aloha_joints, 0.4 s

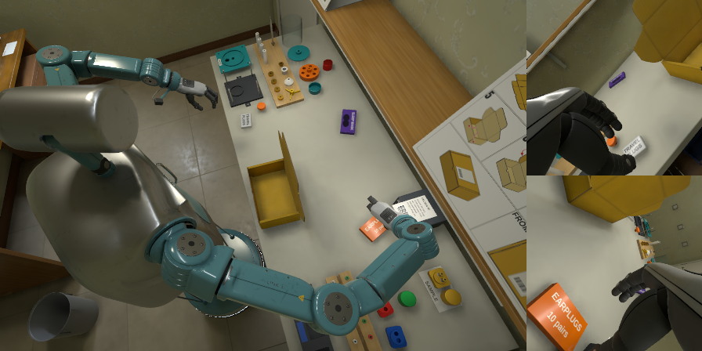R joints 61 64 -64 60 123 -61 -113, 534 -463 113, 40 -5 -91, 12 99 0, 82, tips 15 -2 124, 21 95 126, 4 95 125. L joints 123 80 -132 129 73 -31 15, 422 259 203, 11 -9 -99, -76 64 -14, 37, tips 15 -21 124, 22 -72 125, 5 -72 125. Torso joints 341. Base. Camera 141 -474 993, 24 40 -88, 70 -70 -13
[2.143, 1.397, -2.308, 2.246, 1.273, -0.539, 0.255, 0.38, 0.015, -0.021, 0.124, 0.022, -0.072, 0.125, 0.005, -0.072, 0.125, 1.058, 1.118, -1.110, 1.048, 2.148, -1.070, -1.976, 0.85, 0.015, -0.002, 0.124, 0.021, 0.095, 0.126, 0.004, 0.095, 0.125, 0.341, 0.000, 0.000, 0.000]

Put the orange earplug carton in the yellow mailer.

[2.145, 1.400, -2.307, 2.249, 1.274, -0.540, 0.253, 0.38, 0.015, -0.020, 0.124, 0.022, -0.072, 0.125, 0.005, -0.072, 0.125, 1.003, 1.008, -1.148, 0.866, 2.220, -1.031, -2.138, 0.85, 0.016, -0.002, 0.124, 0.021, 0.095, 0.125, 0.004, 0.095, 0.125, 0.341, 0.000, 0.000, 0.000]
